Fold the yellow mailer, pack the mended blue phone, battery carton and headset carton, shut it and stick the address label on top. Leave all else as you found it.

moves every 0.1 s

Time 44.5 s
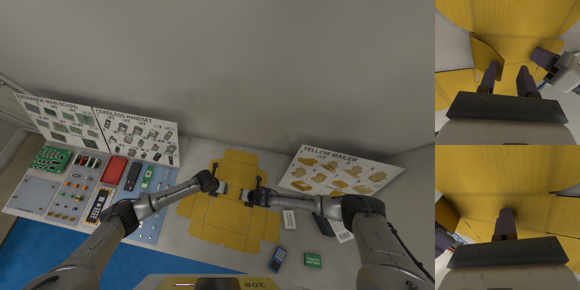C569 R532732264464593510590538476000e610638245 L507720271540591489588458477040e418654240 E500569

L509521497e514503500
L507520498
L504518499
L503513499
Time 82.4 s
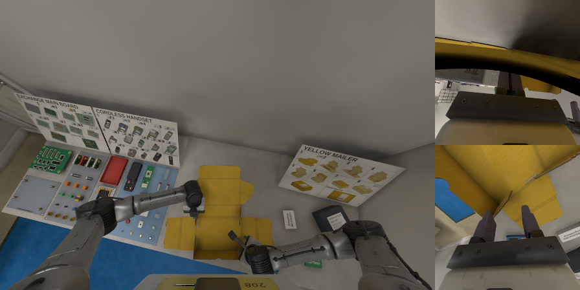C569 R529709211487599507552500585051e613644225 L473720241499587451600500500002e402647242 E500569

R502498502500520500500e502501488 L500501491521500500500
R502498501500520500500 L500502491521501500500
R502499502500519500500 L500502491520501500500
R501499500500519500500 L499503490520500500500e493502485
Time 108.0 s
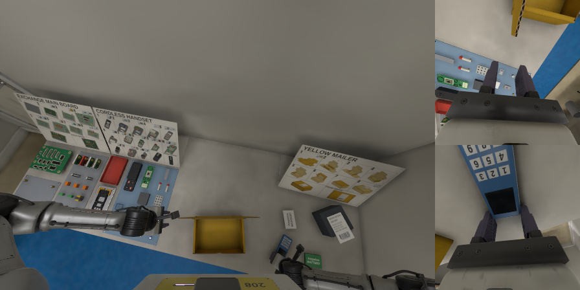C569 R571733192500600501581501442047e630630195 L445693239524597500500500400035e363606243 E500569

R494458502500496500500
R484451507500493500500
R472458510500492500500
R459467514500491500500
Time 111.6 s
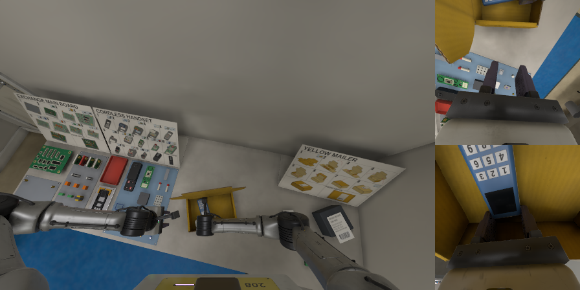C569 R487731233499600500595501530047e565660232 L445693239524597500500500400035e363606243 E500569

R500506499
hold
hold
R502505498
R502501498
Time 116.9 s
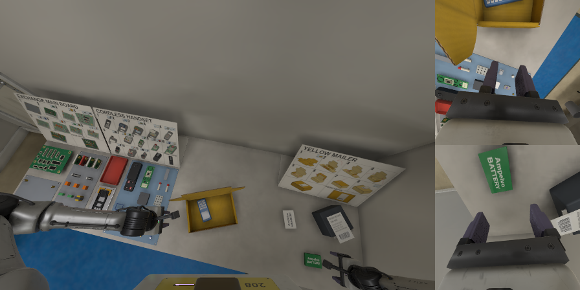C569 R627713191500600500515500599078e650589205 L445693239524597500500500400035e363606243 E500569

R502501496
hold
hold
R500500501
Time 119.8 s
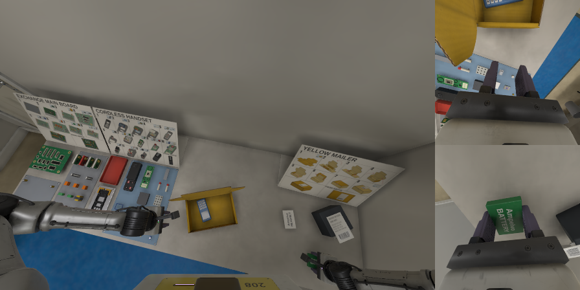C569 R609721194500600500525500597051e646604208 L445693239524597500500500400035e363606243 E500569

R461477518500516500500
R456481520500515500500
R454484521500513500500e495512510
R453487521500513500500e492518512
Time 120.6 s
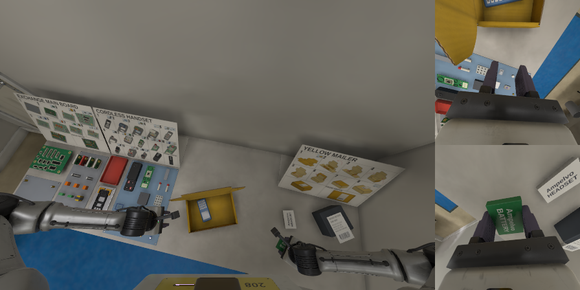C569 R572710211500600500559500581051e640615215 L445693239524597500500500400035e363606243 E500569

R453495522501511501500
R452496521501512501500e474534516
R452497521500513500500
R452499523500514500500
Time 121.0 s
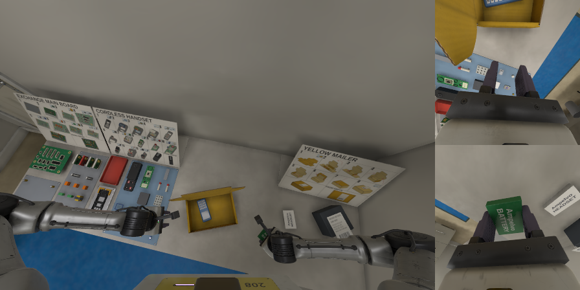C569 R552708220500600500572500569051e630629221 L445693239524597500500500400035e363606243 E500569

R452500522500514500500
R453500521500514500500
R452500522500514500500
R452501522500514500500e459528513
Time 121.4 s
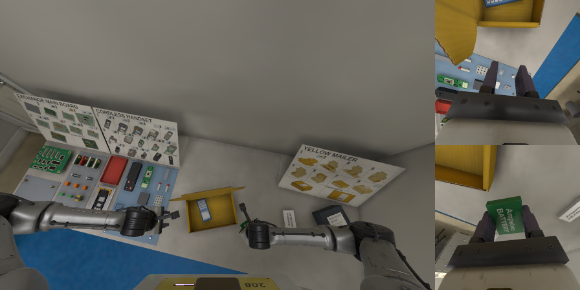C569 R533708229500600500585500553051e615642225 L445693239524597500500500400035e363606243 E500569

R452501522500514500500e457525512
R453501522501514500500e456522510
R455502520500514501500e457520507
R459502518500512501500e461517507
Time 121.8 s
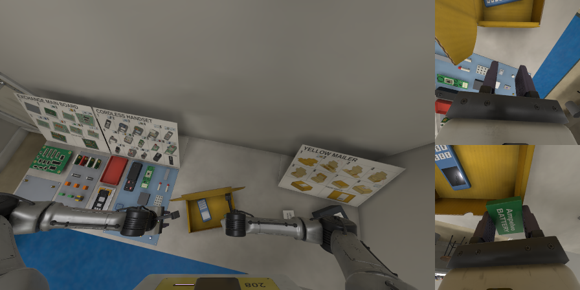C569 R514709237500600500594500535051e597652229 L445693239524597500500500400035e363606243 E500569

R473501513500508500500
R486500506500504500500
hold
R500501500
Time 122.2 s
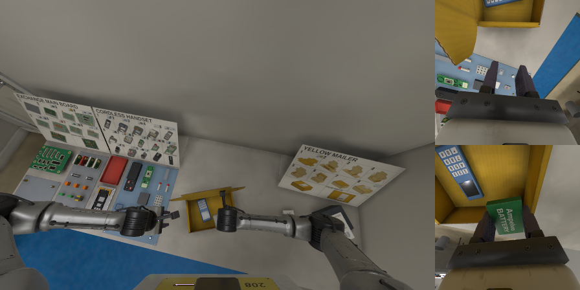C569 R508709240500600500595500530051e589655231 L445693239524597500500500400035e363606243 E500569

hold
R500500500
R499500502500501500500
R491504513500506500500
R482509524500511500500
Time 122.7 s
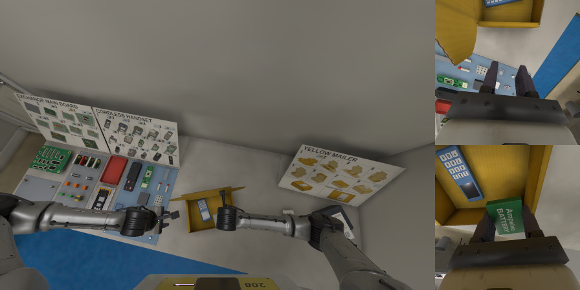C569 R507710242500600500596500527051e588655231 L445693239524597500500500400035e363606243 E500569

R483520522500510500500
R491531511501507500500
R499540502
R501541499e491503496
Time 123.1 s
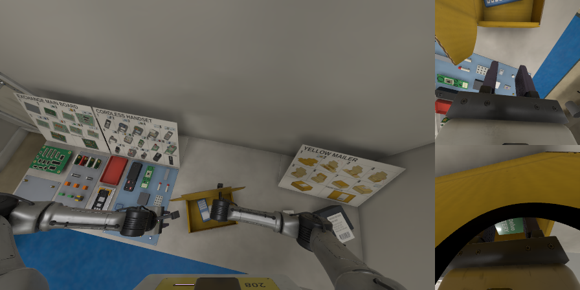C569 R502721248500600500599500517051e580658230 L445693239524597500500500400035e363606243 E500569

R501534500
R500524500500500500515
R500512499
hold
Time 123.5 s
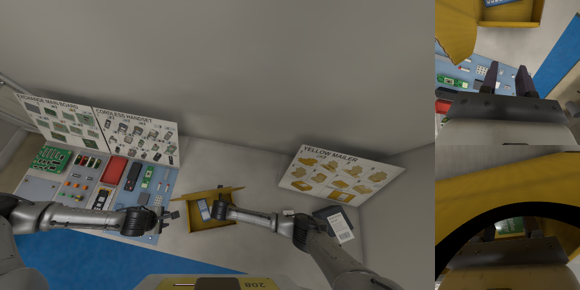C569 R503732247500600500599500517051e577659229 L445693239524597500500500400035e363606243 E500569

R500500501
hold
hold
R500496500
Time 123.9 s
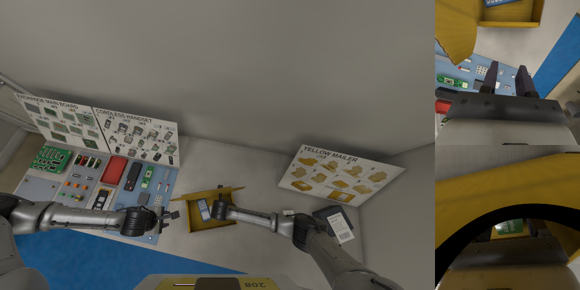C569 R503732248500600500599500517066e577659229 L445693239524597500500500400035e363606243 E500569

R500477500
R501457500
R506447501e518493508
R513449502500500500515e522491509
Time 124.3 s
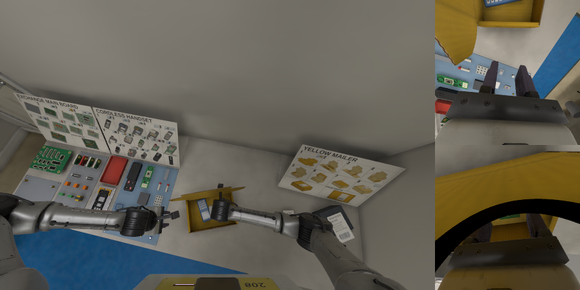C569 R503718248500600500599500517066e582657231 L445693239524597500500500400035e363606243 E500569

R530465502e533488503
R546484500499501500500e544485495
R557495498499502499500e552480491
R558498498500502500500e551477489
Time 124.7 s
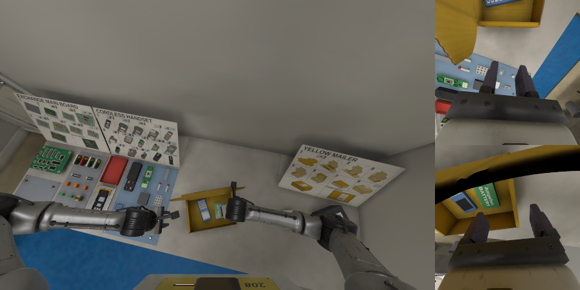C569 R520708248500600500599500515081e599651230 L445693239524597500500500400035e363606243 E500569

R556499502500502500500e549474490
R555500508e544472493
R553500518500502500500e538471498
R548500528
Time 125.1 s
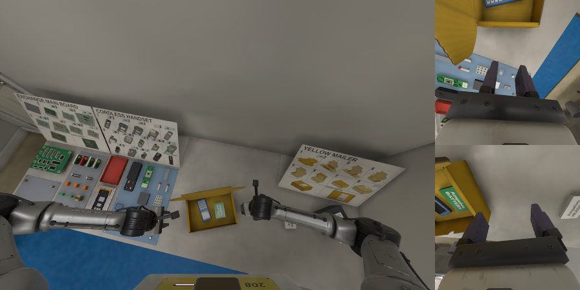C569 R542708251500600500599500513081e617640227 L445693239524597500500500400035e363606243 E500569

R540500537500502500500
R530500544
R515500551500502499500
R504500553
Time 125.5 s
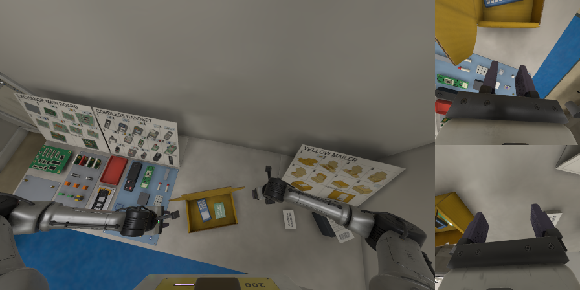C569 R555708268500600500599500511081e622633232 L445693239524597500500500400035e363606243 E500569

R505500545500502500500
R514501530500503500500
R527503500500504500500
R533504473501503500500e526483478
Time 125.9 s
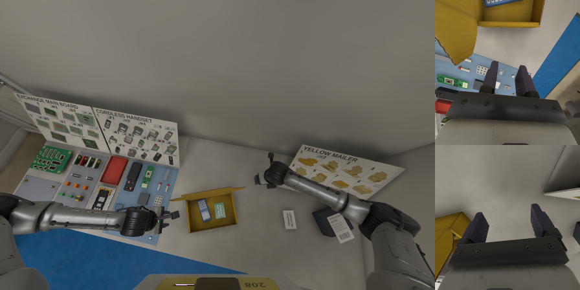C569 R560709280500600500600500507081e622632236 L445693239524597500500500400035e363606243 E500569

R534505455501502500500
R531504451500502500500
R528504451
R526504451500501500500
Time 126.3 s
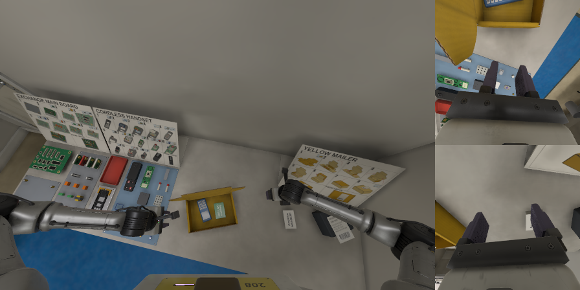C569 R573710262500600500600500504081e633623223 L445693239524597500500500400035e363606243 E500569

R525504449500501500500
R524503449
R524503449500501500500
R523503449
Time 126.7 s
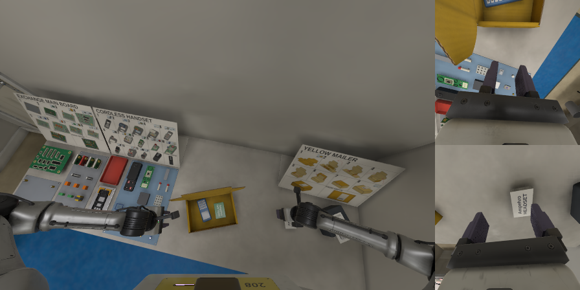C569 R584712241500600501600500503081e641614212 L445693239524597500500500400035e363606243 E500569

R521502450
R519502455
R513502470
R506501485500501500500
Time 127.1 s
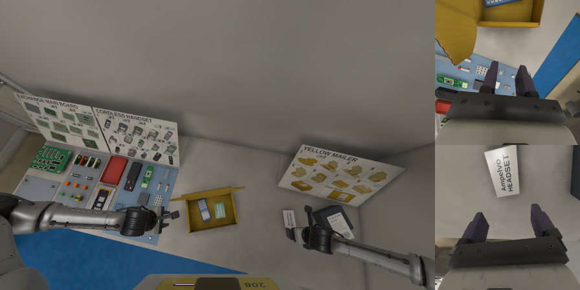C569 R591712223500600500600500502081e645607205 L445693239524597500500500400035e363606243 E500569

hold
hold
hold
R500510518e496509510
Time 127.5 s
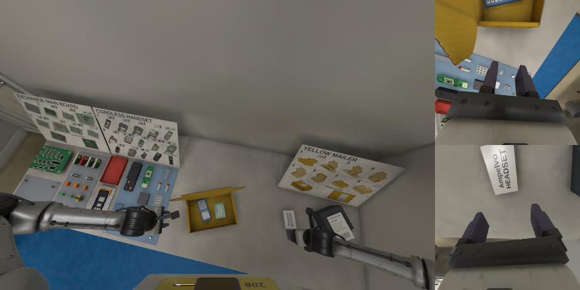C569 R591712222500600501600500501081e645607205 L445693239524597500500500400035e363606243 E500569

R501521535
R501533538
R500539524499501500500
R500538510
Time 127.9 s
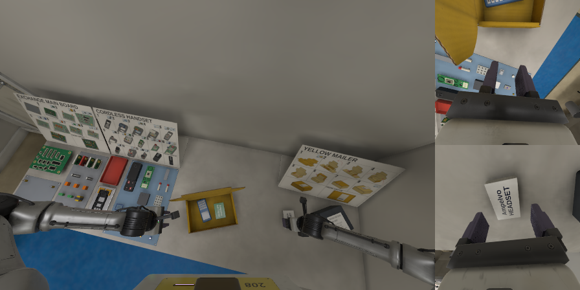C569 R592725234500600500600500501081e640617210 L445693239524597500500500400035e363606243 E500569

R500531504
R500518501
hold
hold
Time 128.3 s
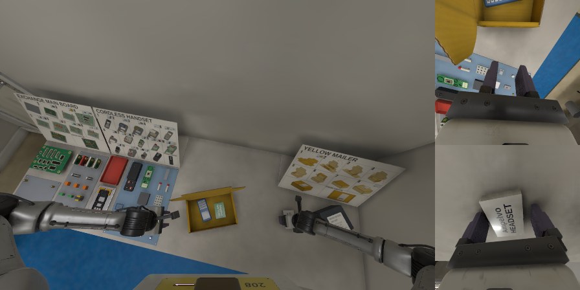C569 R592733235500600500600500501081e636623211 L445693239524597500500500400035e363606243 E500569

R501499500501500500468
hold
R500500500500500500500
hold
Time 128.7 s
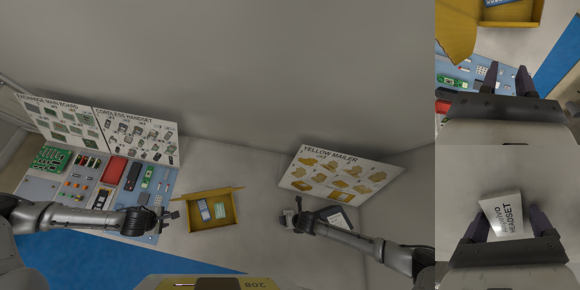C569 R592733235500600500600500501073e636622210 L445693239524597500500500400035e363606243 E500569

hold
hold
hold
hold
R500500500500500500493
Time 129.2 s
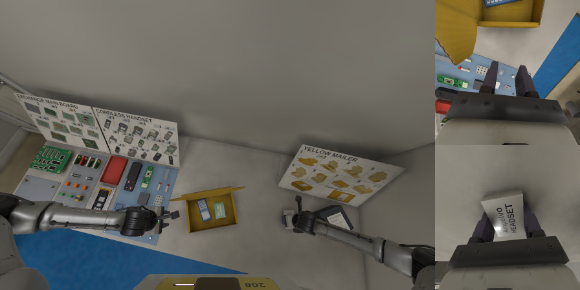C569 R592733235500600500600500501053e636623210 L445693239524597500500500400035e363606243 E500569

R500500500500500500504
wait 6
R497479500500499500500
R492459501
R479455503500498500500
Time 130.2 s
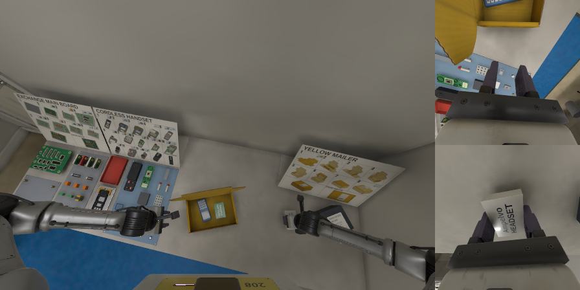C569 R590723236500600500600500502053e639618210 L445693239524597500500500400035e363606243 E500569

R463465505500497500500
R450475507500497500500
R446480507500497500500e484523511
R447485508
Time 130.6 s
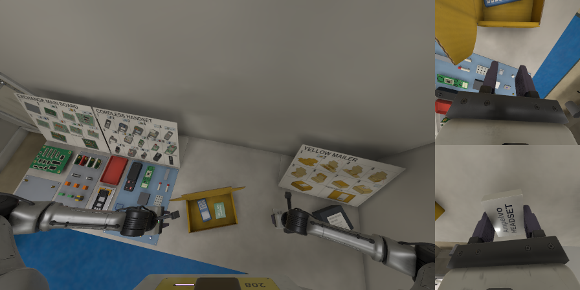C569 R570712238500600500600500506053e636622212 L445693239524597500500500400035e363606243 E500569

R447487508500498500500
R445490507500498500500
R445492507500497500500
R445495508e462534516
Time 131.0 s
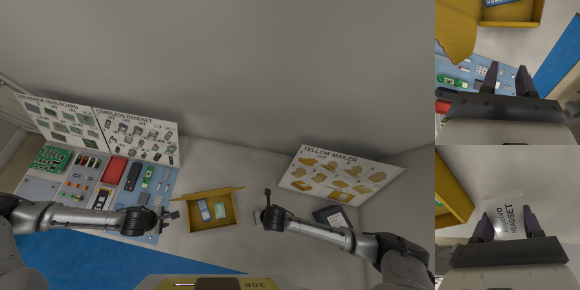C569 R548709241500600500600500509053e624636217 L445693239524597500500500400035e363606243 E500569

R445497508500498500500e459533518
R445499508500497500500
R445500507500497501500
R445501507500497501500
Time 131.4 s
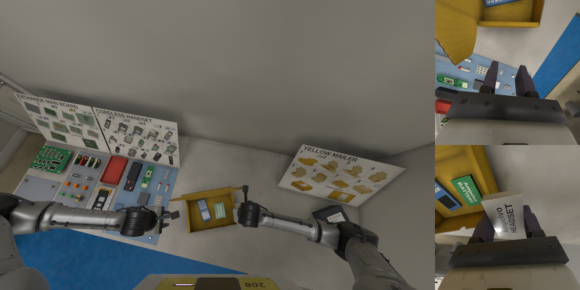C569 R525708244500600500599500513053e606649224 L445693239524597500500500400035e363606243 E500569

R446501508500497500500
R447502508500497500500e450517516
R452502506500498500500e455513514
R469502504
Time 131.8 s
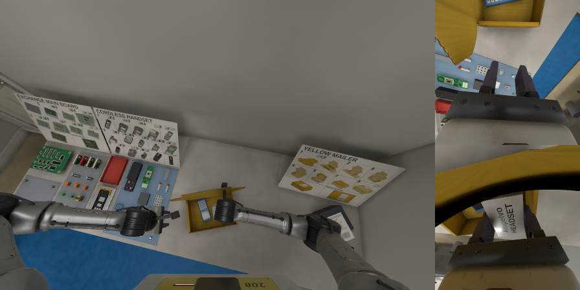C569 R505709247500600500599500516053e586656230 L445693239524597500500500400035e363606243 E500569

R485501502
hold
hold
hold
hold
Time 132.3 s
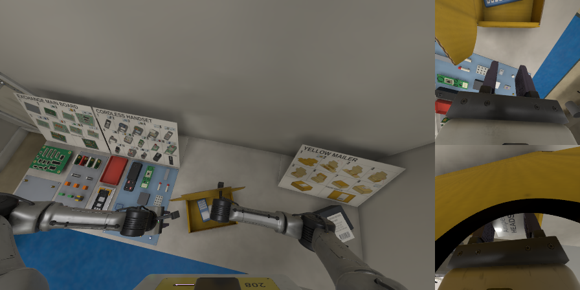C569 R503709248500600500599500516053e583657230 L445693239524597500500500400035e363606243 E500569

R500516500
R499532501
R499540501
R500537500
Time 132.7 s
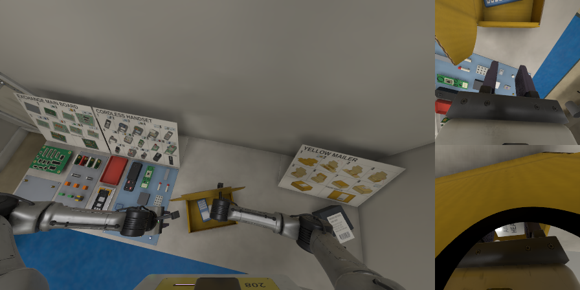C569 R502720248500600500599500516053e580658229 L445693239524597500500500400035e363606243 E500569

R500530500
R500520500500499500516
R500510500
hold
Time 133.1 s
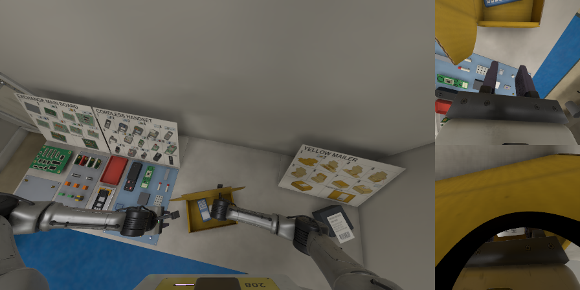C569 R503729248500600500599500517053e578659228 L445693239524597500500500400035e363606243 E500569

hold
hold
hold
R500496500e502498504
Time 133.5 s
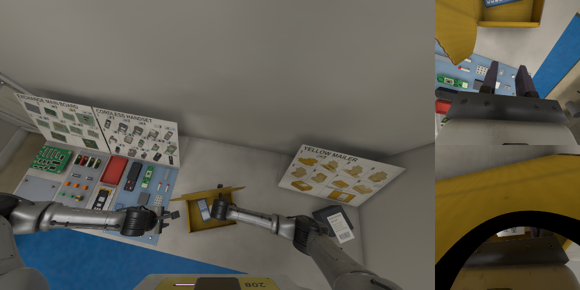C569 R503729248500600500599500517069e578659227 L445693239524597500500500400035e363606243 E500569

R500479500e507497505
R500460501500500500466e511496506
R503457500501495501500e514495507
R505464499501490502500e516493509
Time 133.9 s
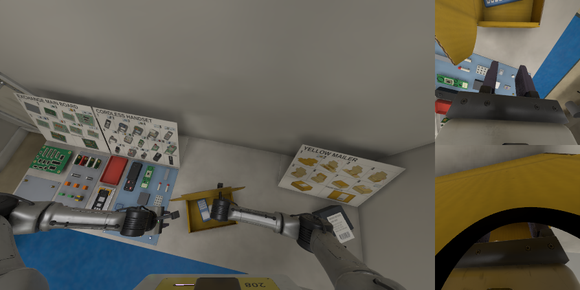C569 R503716248499600501598501519069e582657230 L445693239524597500500500400035e363606243 E500569

R512473496501485502500e520491509
R516477496502482502500e524489509
R520482497502481502500e526487510
R520486500502482502500
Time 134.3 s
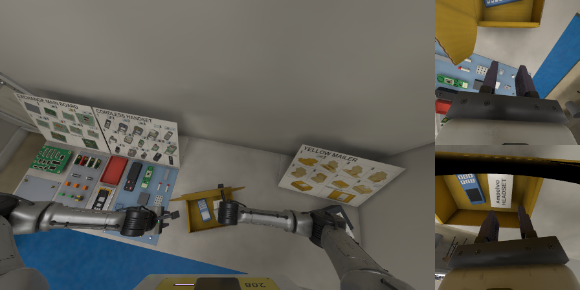C569 R509706246496600503591503542035e591653234 L445693239524597500500500400035e363606243 E500569

R522489503501482502500
R524490505501481503500
R526492506502481503500
R527493506502482503500
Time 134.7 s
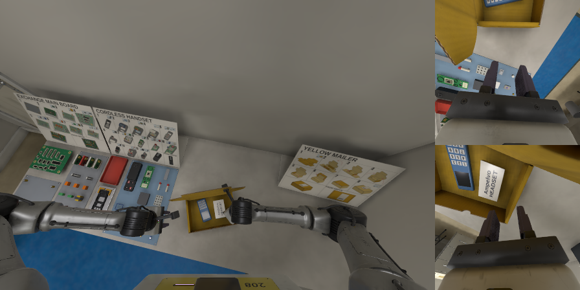C569 R518702248491600503576504564035e603646237 L445693239524597500500500400035e363606243 E500569

R527493506502482503500
R527493506502481502500
R526493507502481502500
R524493506501482503500
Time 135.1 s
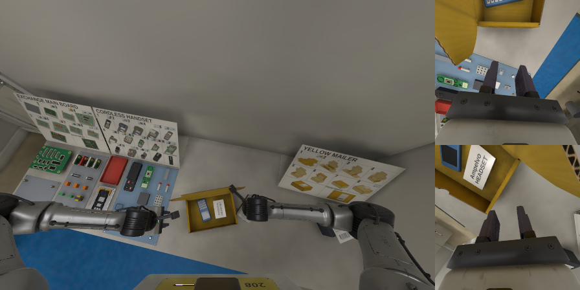C569 R529699250487599503556505582035e615637240 L445693239524597500500500400035e363606243 E500569

R521492507502482503500
R518491508502481503500e518476509
R514489512502481502500
R512487518502482502500 L499500502
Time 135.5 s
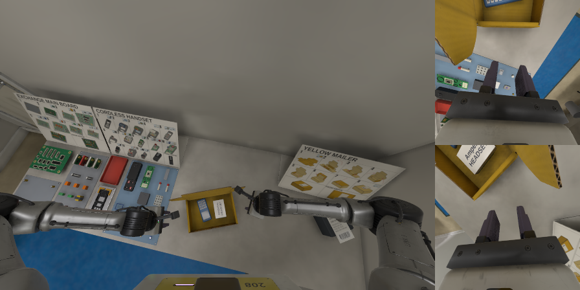C569 R537695254482598502532504595035e623627243 L445693239524597500500500400035e363606243 E500569

R509487522502482503500 L497498511500497500500
R506489525501481503500 L495497522500494500500
R502492527501481502500 L493496529500492500500
R498495526502482502500 L493496529500492500500
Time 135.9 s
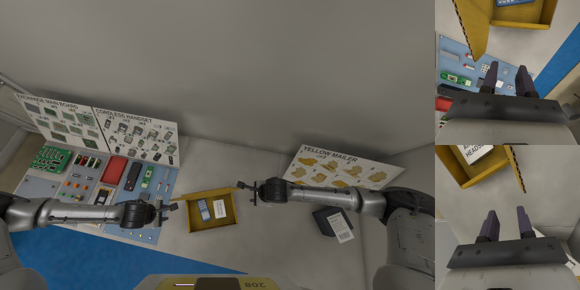C569 R540691264479598499506503600035e625619249 L443692246524597502507500400035e362603244 E500569

R495497523502483503500 L493496526500493500500
R494499521502484502500 L495496524500494500500
R496499516501489501500 L496497517500496500500
R497500508500495501500 L498499508500497500500
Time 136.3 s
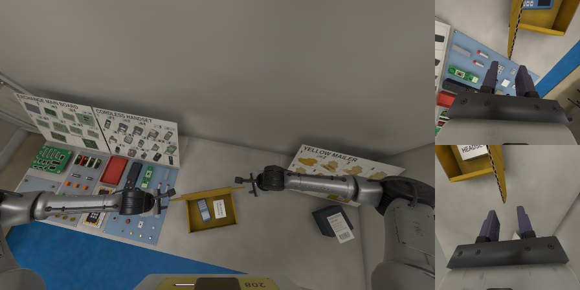C569 R538690273476597496485500599035e623617255 L441690256524597504516500401035e362600245 E500569

L499500501
hold
R500500500501500500500 L500500501
hold
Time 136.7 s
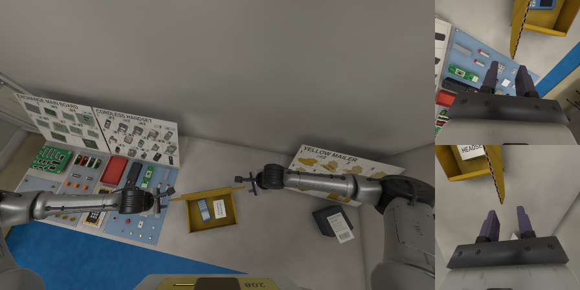C569 R537690273476597496483500599035e623617255 L440690256524597504517500401035e362600245 E500569

hold
R492501499 L508501501
R483502498499500500495 L517502503500500500495
R478502497 L522503504
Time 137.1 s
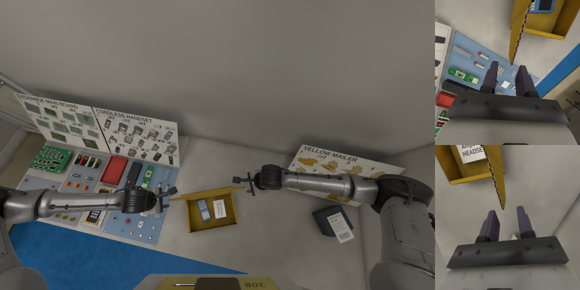C569 R534691272476597496483500599035e620618256 L444691257524597504517500401035e364602248 E500569

R478502497 L521502504500499500500
R479502496 L521502503e515511516
R480502497 L519502503
R487501498 L513501503
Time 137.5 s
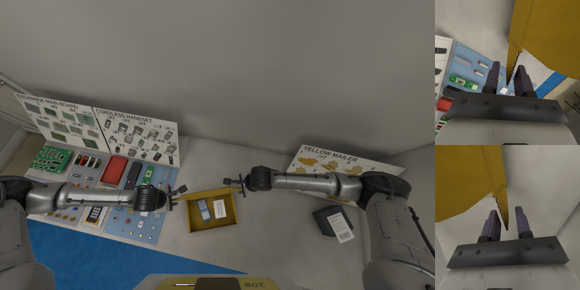C569 R526691271476597496483500599030e614623259 L452691259524597504518500402030e370607254 E500569

hold
hold
R500500500500500500470 L500500500500500500470
hold
